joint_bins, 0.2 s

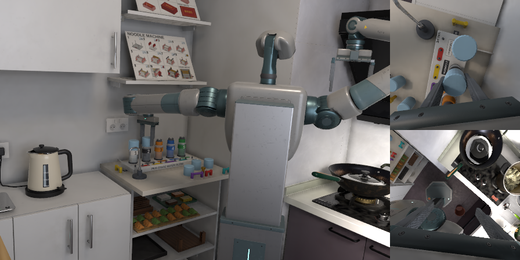R joints 32 130 25 133 -22 101 -125, 176 -328 569, 0 0 -100, -13 -99 0, 128. L joints 60 73 -60 73 -99 88 161, 547 688 141, 0 0 -100, 28 96 0, 59. Torso joints 824. Base. Camera -1409 -33 651, 96 21 -19, 23 -97 6

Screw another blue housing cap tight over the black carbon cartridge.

127 129 128 128 128 127 128 255 128 127 127 126 128 128 109 89 128 128 128 128
